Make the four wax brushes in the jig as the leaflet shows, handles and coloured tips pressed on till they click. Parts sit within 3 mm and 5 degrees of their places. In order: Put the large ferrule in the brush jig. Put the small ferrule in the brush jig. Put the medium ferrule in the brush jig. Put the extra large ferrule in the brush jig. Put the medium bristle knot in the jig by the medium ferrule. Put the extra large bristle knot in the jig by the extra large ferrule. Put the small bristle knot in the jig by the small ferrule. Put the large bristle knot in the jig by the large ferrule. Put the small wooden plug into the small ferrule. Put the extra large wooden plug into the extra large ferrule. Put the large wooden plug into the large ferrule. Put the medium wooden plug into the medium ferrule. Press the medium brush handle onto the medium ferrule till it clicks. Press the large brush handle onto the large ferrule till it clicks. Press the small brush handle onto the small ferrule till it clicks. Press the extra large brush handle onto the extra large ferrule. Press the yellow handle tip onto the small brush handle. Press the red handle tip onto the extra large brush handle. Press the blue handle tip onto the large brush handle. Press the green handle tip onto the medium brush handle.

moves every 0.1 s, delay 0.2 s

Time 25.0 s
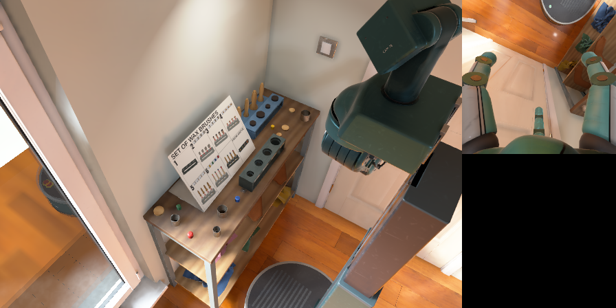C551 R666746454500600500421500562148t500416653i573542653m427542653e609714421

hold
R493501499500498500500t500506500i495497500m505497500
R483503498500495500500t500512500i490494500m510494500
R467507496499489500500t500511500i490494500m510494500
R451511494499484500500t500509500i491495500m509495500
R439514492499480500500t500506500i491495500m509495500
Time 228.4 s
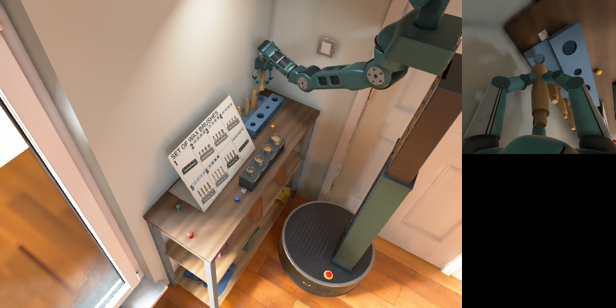C551 R542774599500600500494500400014t500486651i514508651m487508651e582719530

hold
hold
hold
R501493493500496500500
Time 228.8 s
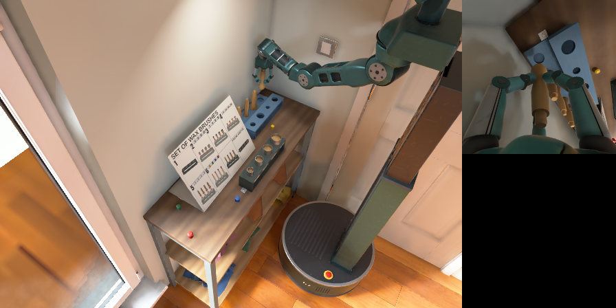C551 R542773599500600500494500400014t500486651i514508651m487508651e582715530

R503487484500492499500
R506485467499488499500
R508487452499485499500
R507490439499484499500
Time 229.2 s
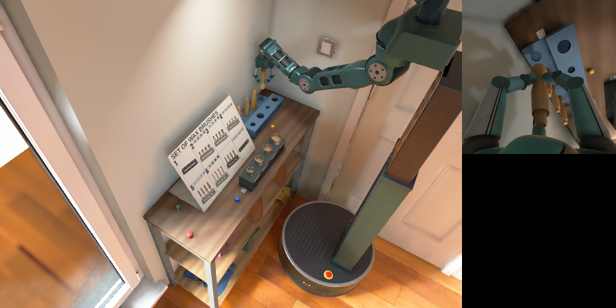C551 R542770595501600500501500400014t500486651i514508651m487508651e584719527

R504492434499483499500
R499494431499482499500
R495495431499482499500
R491496431499481500500
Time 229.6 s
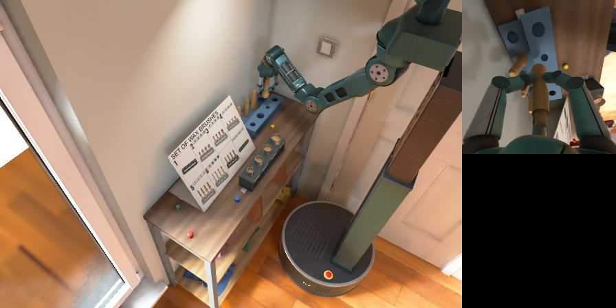C551 R544766570501600501524500403014t500486651i514508651m487508651e590733513

R488497432498481500500
R487498431498481500500
R488498431499481500500
R490499431499480500500
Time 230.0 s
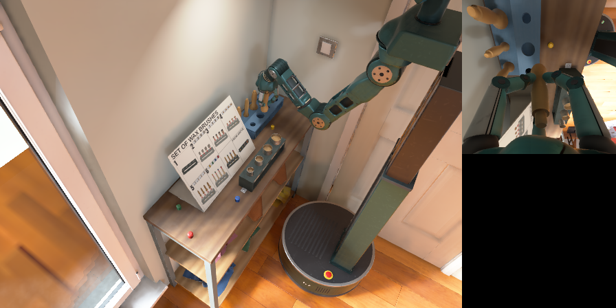C551 R540764542501600501548500412014t500486651i514508651m487508651e595741498

R491498431499481500500
R492498431498482500500
R492498431498483500500
R492499433499484500500
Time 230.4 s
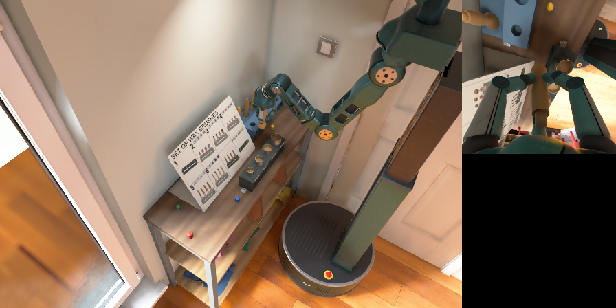C551 R536763514501600501570500429014t500486651i514508651m487508651e598745486

R492499436499484500500t500528482i462479466m537480467
R494501446499485500500i462479466m537480467
R496503459499487500500i462479466m537480467
R497506474499490500500i462479466m537480467
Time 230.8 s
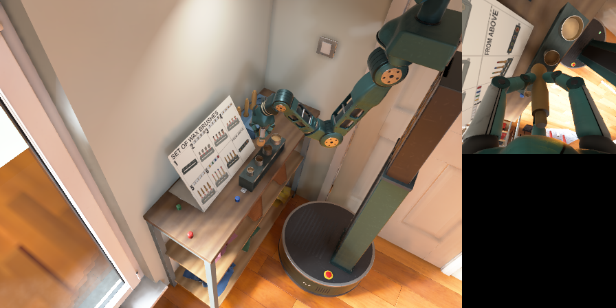C551 R533763486500600501586500449014t500486651i514508651m487508651e599746476

R498508486499492500500i462479466m537480467
R499509494499495500500i462479466m537480467
R500508498i462479466m537480467
Ri462479466m537480467
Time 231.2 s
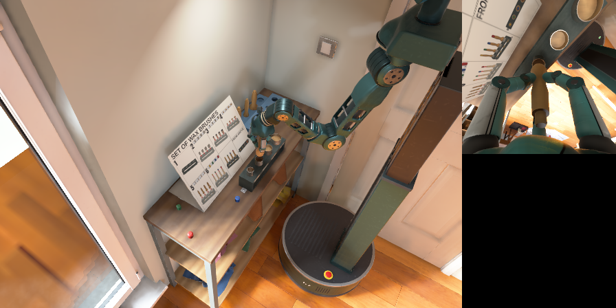C551 R532765478501600501591500459014t500486651i514508651m487508651e600746475

R500502500t500528481i462479465m537480466
Ri462479465m537480466
Ri462479465m537480467
Ri462479465m537480467
R500505501i462479465m537480467
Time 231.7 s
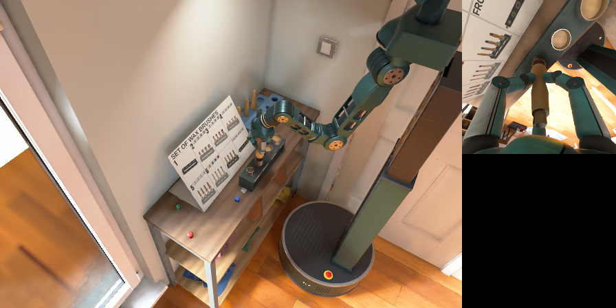C551 R532767478500600500591500459014t500486651i513508651m487508651e602747475

R501511501i462480465m537480467
R501514500i462480465m537481467
R500513500i462480465m537481467
R500512500i462480466m537481467
R500511500i462480466m537481467
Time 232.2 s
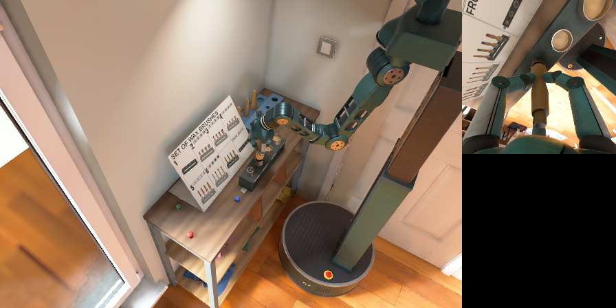C551 R532771478500600500591500459014t500486651i513508651m487508651e604747475

R500509500i462480466m537481467
R500509500i462480466m537481467
R500509500i462480465m537481467
R501512500t500528482i462480466m537481468
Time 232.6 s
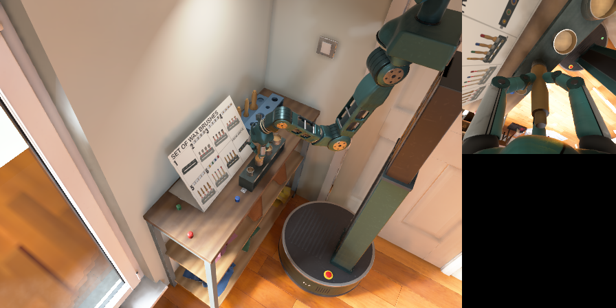C551 R532775478500600500591500459014t500486651i513508651m487508651e606748475

R501513500i462480467m537481468
Rt500529481i464479468
hold
hold
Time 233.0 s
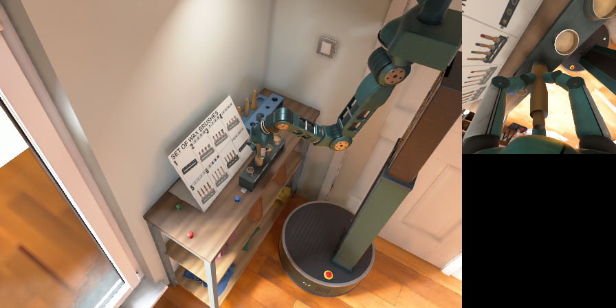C551 R532776478499600500591501459013t500486650i513508651m487508651e607748475

R501506500t500517490i477487485m523487485
R501501500t500502499i497498499m503498499
R501501500t500499500i501500500m499500500
R501501500t500499500
Rt500499500i501500500m499500500
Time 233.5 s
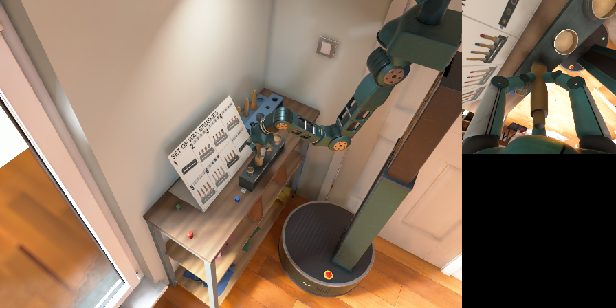C551 R532775478500600500591500459016t500484651i514508652m486508651e606748475

Rt500498500i501501500m499501500
R500498500t500491500i507504500m493504500
R499495501t500490500i508505500m492505500
R499487501t500493501i506504501
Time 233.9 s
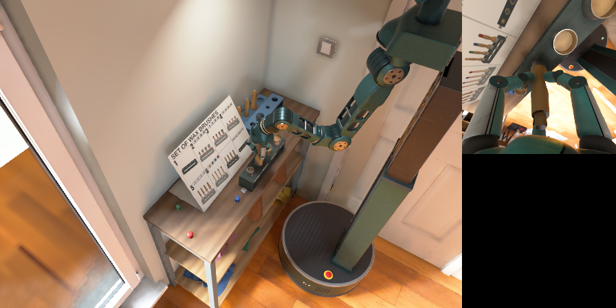C551 R532776478500600500591500459021t500482651i516509652m484509652e607748475

R500478500m497502501
R500466500
R500458500
R499454501500502500500
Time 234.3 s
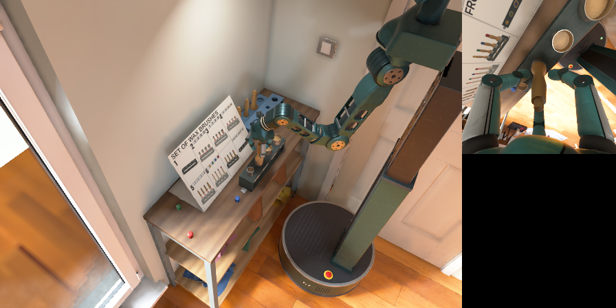C551 R532769478500600500591500459038t500473652i523513652m477514652e604747475

R499458505500506499500
R496472525499514499500
R492488548499521499500
R490502563499523500500
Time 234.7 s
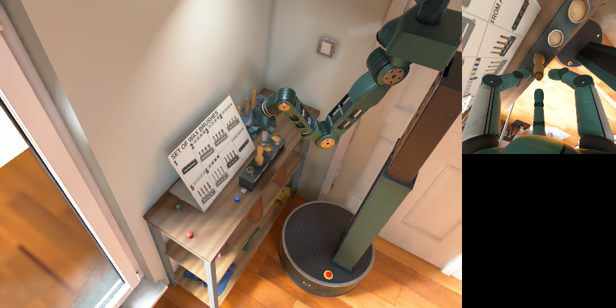C551 R532752480500600500589500454038t500473652i524514653m477514652e593744474

R489509567500522500500
R489514567500521500500
R489516567500521501500
R490517567500520501500
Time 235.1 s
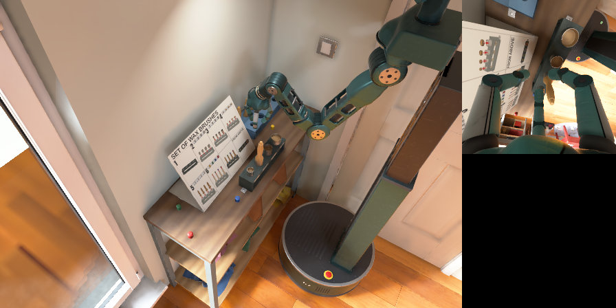C551 R527753508500600498568498426038t500473652i524514653m477514652e586740486

R489517567500520501500
R484517565501521501500
R478518561501522501500
R472520550502522500500
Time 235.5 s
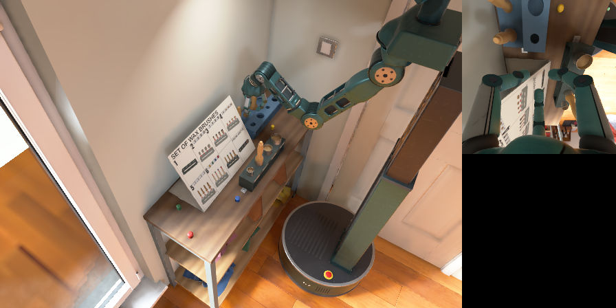C551 R524759532499600497547497412038t500473652i524514653m477514652e584737494

R469521537502521500500
R475519521503516499500
R486516509503511499500
R494510501502506500500
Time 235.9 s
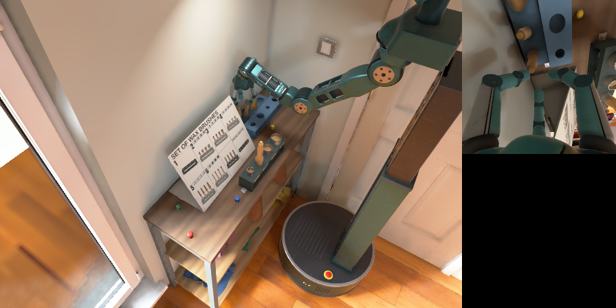C551 R512768552500600498516498401038t500473652i524514653m477514652e572725505

hold
hold
hold
hold
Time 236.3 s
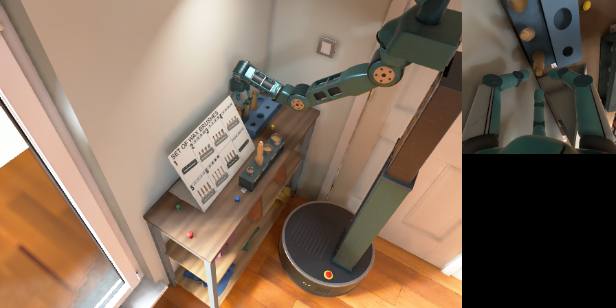C551 R511770553500600500511500401038t500473652i524514653m477514652e571723505

hold
hold
R499501500
hold
R499500500
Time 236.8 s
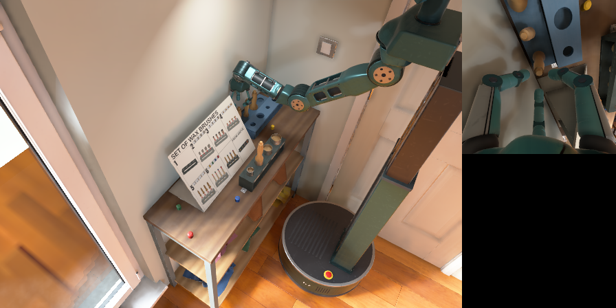C551 R511771552500600500511500401038t500473652i524514653m477514652e571723505

hold
hold
R500510500
R501522500
R501536500
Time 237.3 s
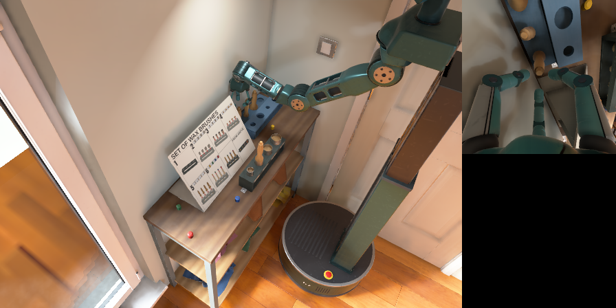C551 R510771552500600500511500401038t500473652i524514653m477514652e571723505

R500542501
R500541500
R500534500
R499525500
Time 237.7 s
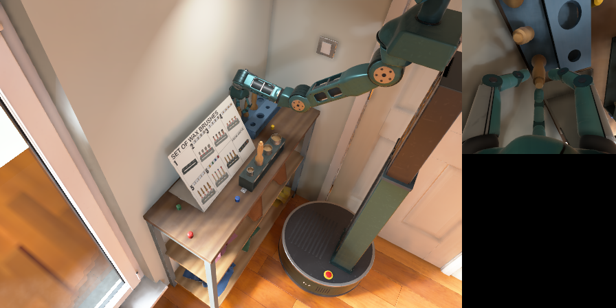C551 R511786553500600500511500401038t500473652i524514653m477514652e571724505

R500518500
R500509500
hold
hold
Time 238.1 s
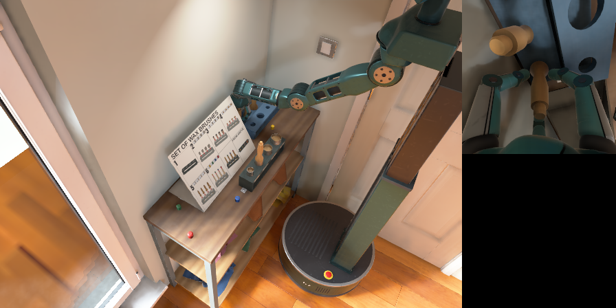C551 R511795552500600500511500401038t500473652i524514653m477514652e570722506

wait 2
R500500500
Rt500504500i495497500m504498500
hold
Rt500504500i495497500m504497500
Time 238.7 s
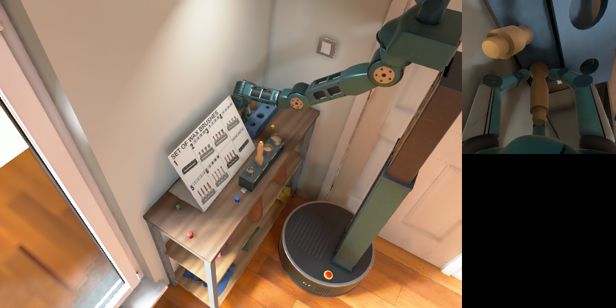C551 R511796552500600500511500401036t500474652i523513653m477513652e570722506

Rt500504500i495497500m504497500
Rt500504500i495497500m504497500
Rt500504500i495497500m504497500
Rt500504501i495497500m505497500
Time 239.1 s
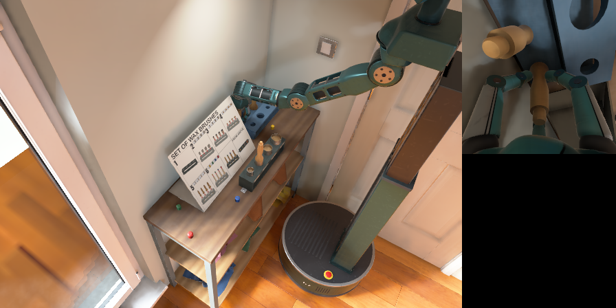C551 R511796552500600500511500401025t500479652i517510653m482510653e570722506

Rt500499500i498499499m501500499
Rt500512494i483490490m516491491
Rt500524485i469482476m530483477
Rt500533478i462478464m538478466
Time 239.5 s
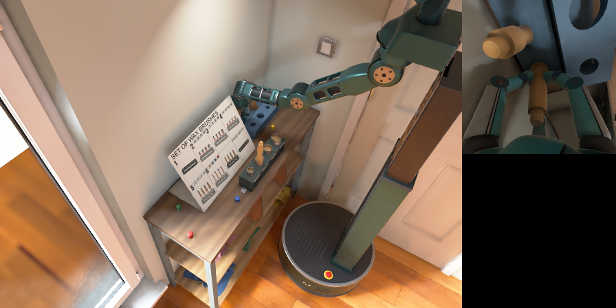C551 R511795552500600500511500401020t500480653i515508653m484509653e570722506

Rt500527484i467481473m532481474
R500495500t500522488i473484480m527484481
R500486500
R503476499500497501500m528484480
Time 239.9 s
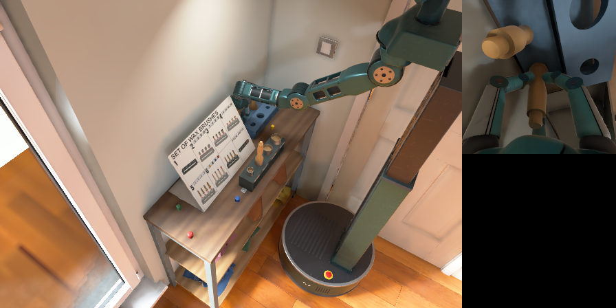C551 R511795553500600500511500401016t500482651i513507652m486508651e570722506

R508468496500493502500
R516464490500487502500t500525485i469482476m531482476
R524464481500483502500t500528482i466480471m534480472
R530468472499480501500t500531480i464479467m537478468
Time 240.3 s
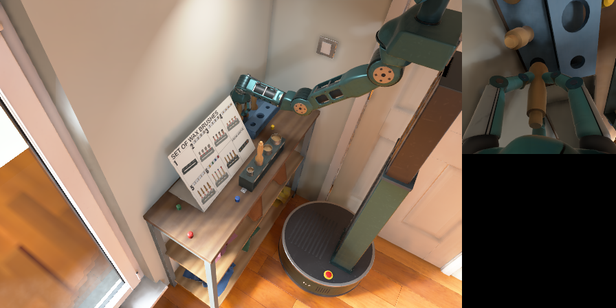C551 R513783551497600500520501402016t500482651i513507652m486508651e577730502

R531475460499478500500m537478468
R529481450500477499500i464479467m536478468
R526487442500478499500m536478468
R524490440500479498500
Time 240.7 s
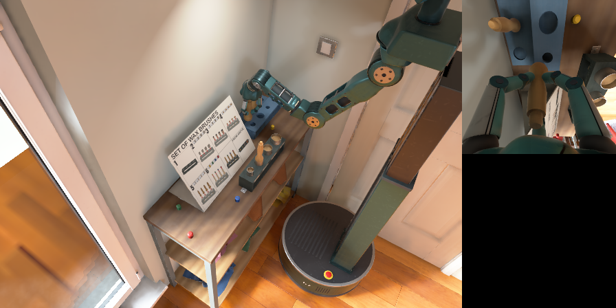C551 R525772535496600500548502412016t500483651i512507651m486508651e591741494

R524490440500479498500
R523488442500480498500
R522487446500481498500
R520488452500483498500
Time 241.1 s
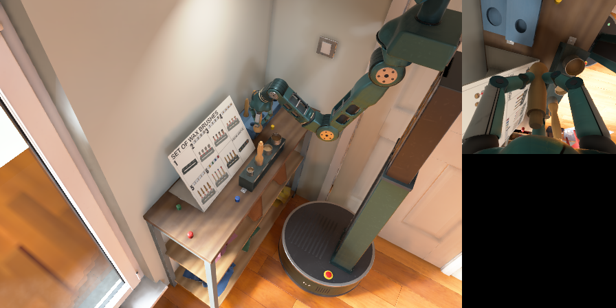C551 R534768514497600500569502428016t500483651i512507651m486508651e599745486

R515493463499486498500
R510498474499489498500
R505503485499491499500t500530480i464479468m536478468
R503507492499493499500t500525485i470482476m530481476
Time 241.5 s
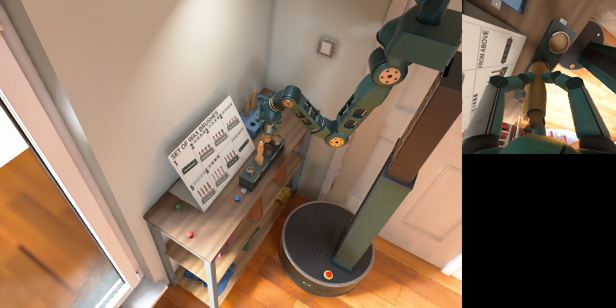C551 R541764496499600501584501446016t500483651i512507651m486508651e607748479

R501508498500496500500t500522487i473484480m527483480
R500507499i473484480m527483480
R500504500500500500500i473484480m527483480
Ri473484480m527483480
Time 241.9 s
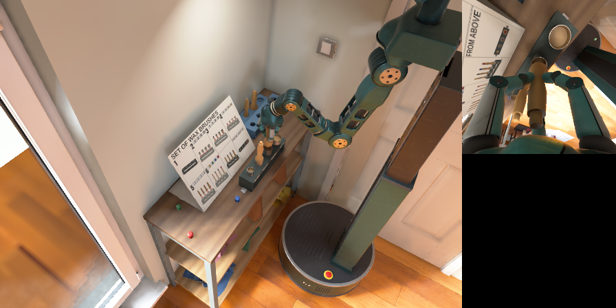C551 R542766494500600501588501452016t500482651i513507652m486508651e610749478

Ri473484480m527483480
Ri473484480m527483480
Ri473484480m527483480
Ri473484480m527483480
Ri473484480m527483480
R501499500i473484480m527483480
Ri473484480m527483480
Ri473484480m527482480
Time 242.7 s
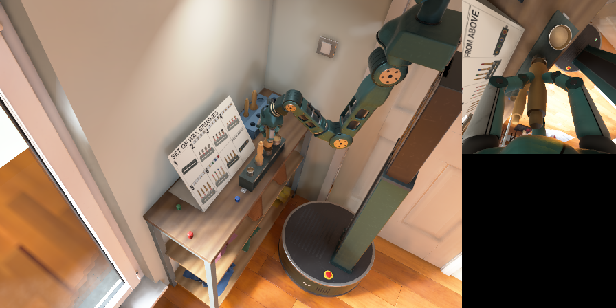C551 R542767494500600500588500452016t500482651i513507652m486508651e610749478

Ri473484480m527482480
Ri473484480m527482480
R500504500i473484480m526482480
R500511501i474484480m526482480
R501514501i474484480m526482480
R501514500i474484480m526482480
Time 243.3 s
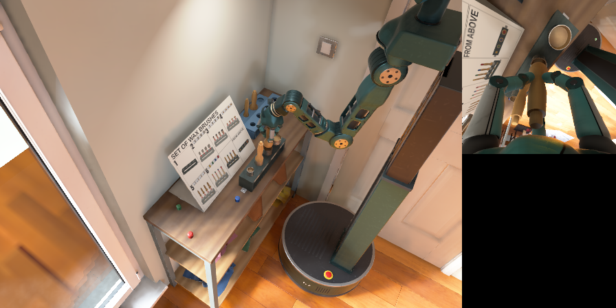C551 R542769494500600500588500452016t500482651i513507652m486508651e611749478

R500512500i474483480m526482480
R500511500i474483480m526482480
R500509500i474483480m526482480
R500509500i474483480m526482480
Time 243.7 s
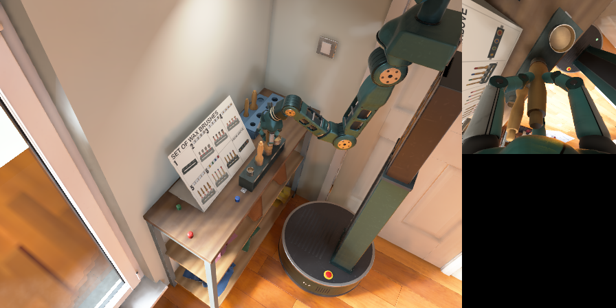C551 R542774494500600500588500452016t500482651i513507652m486508651e614749478

R500510500i474483480m526482480
R500512500t500525485i471482477m529481477
R500512500t500528483i468480473m532479473
Rt500530481i463479467m536479469
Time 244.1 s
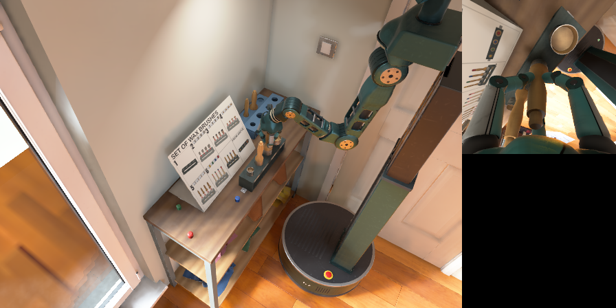C551 R542776494499600501588501452016t500483651i513507651m486508651e615749478

hold
Rm536479469
hold
hold
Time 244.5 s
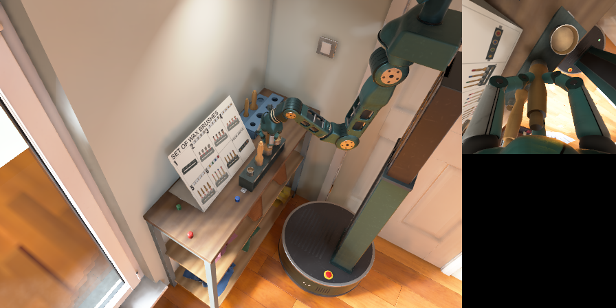C551 R543776494499600501588502452015t500483651i512507651m486508650e616750478

R500505500t500521489i474485481m526485482
R500501500t500505498i493496497m507496497
R499500500t500499500i501500500m500500501
Rt500499500m499500500
Rt500499499i501500499m499500499
Rt500498499i501501499m499501499
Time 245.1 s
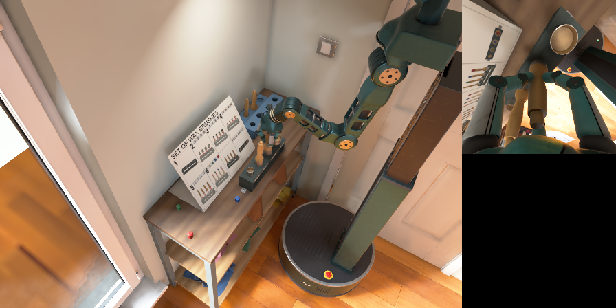C551 R542776494500600500588500452020t500481651i514508652m484509652e615750478

R500499500t500493500i507504500m495503500
R500496500t500492501i510506501m493504501
R500488500t500495501i507504501
R500479500t500499501
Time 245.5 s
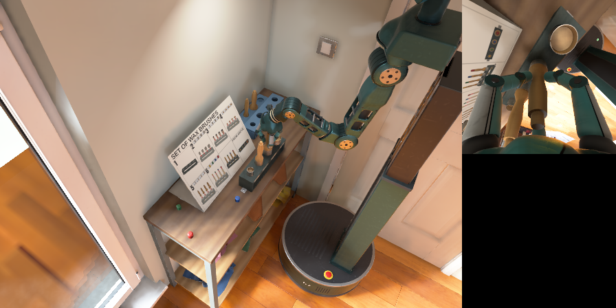C551 R542775494500600500588500452028t500476651i518510651m481511651e615750478

R500468500t500500501
R500459500
R499455500
R498457504500502500500
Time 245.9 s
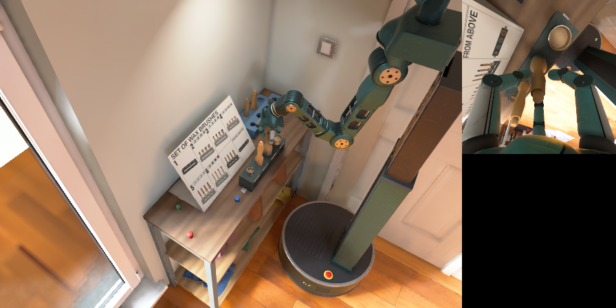C551 R543763494499600500587501452037t500473652i523513652m477513652e608748479

R493471523500509500500
R487487544499516500500
R483503558499519499500
R482511563500520499500
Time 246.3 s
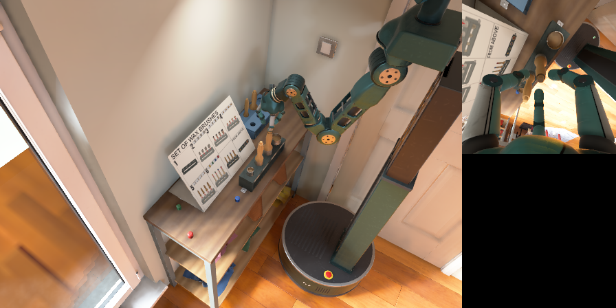C551 R541751500499600501583501445038t500473652i523513652m477514652e598745481

R482517563501521499500
R482519562501522500500
R482519561501522500500
R482519561501522501500
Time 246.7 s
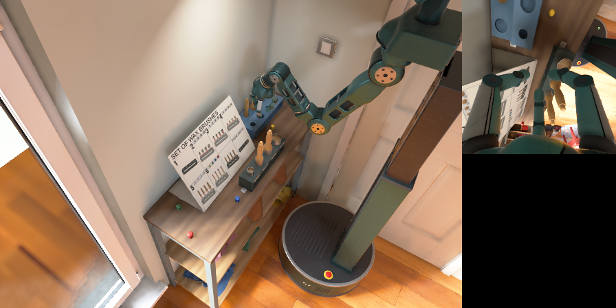C551 R533756528501600499561499421038t500473652i523513652m477514652e590740493

R481518562502522501500
R481517561502522501500
R483515556502521501500
R485515548501518501500
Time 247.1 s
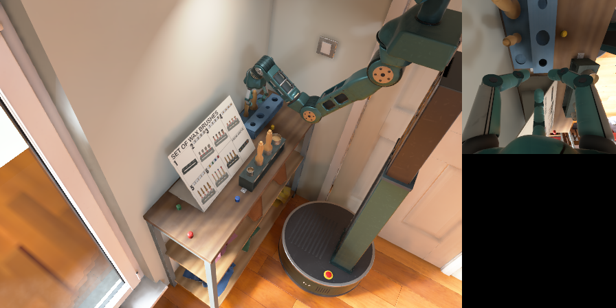C551 R526764553501600499534499406038t500473652i523513652m477514652e582733504

R489515532501514501500
R494514517501511501500
R498510506
R499504502501502500500
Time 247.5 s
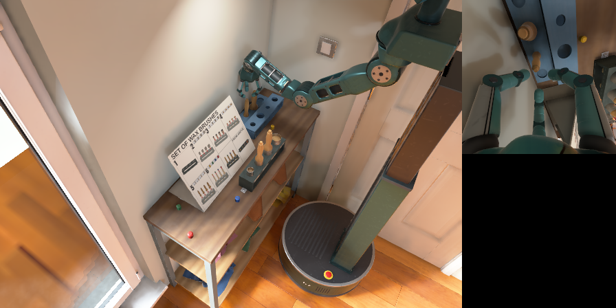C551 R521769567500600499513499401038t500473652i523513652m477514652e576724512

hold
hold
hold
hold
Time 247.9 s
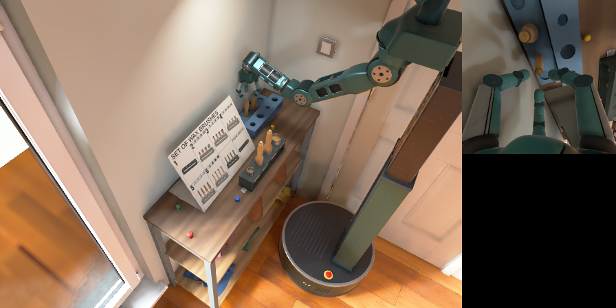C551 R521770568500600500511500401038t500473652i523513652m477514652e576724513

R500511499t500502500i498499500m502499500
R500523499t500509497i490494496m510494496
R500536500t500502499i498499499m502499499
R500542501t500508497i490494496m510494496
R500542500t500496502i504503503m496502503
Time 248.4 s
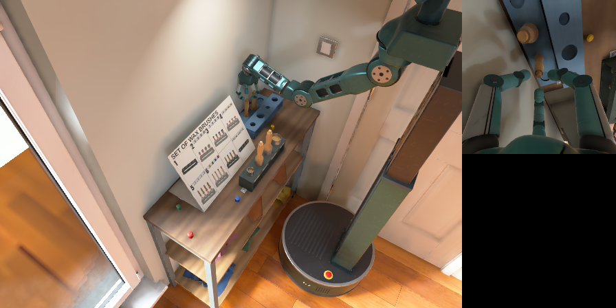C551 R521776568500600500511500401026t500478651i518510650m482511650e576725512

R500535500
R500525500i507504503m494504503
R500517500i503502501
R500509500
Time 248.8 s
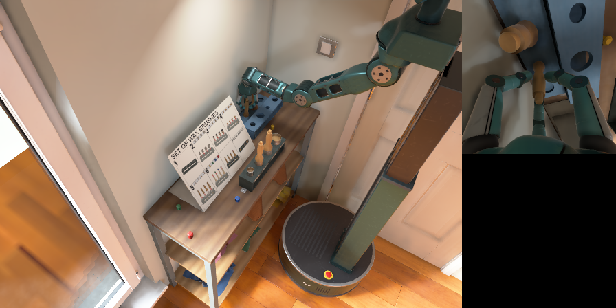C551 R521791568501600500511500401029t500477652i519511652m481511652e576724512

hold
R500500500
hold
Rt500503500i497498500m503498500
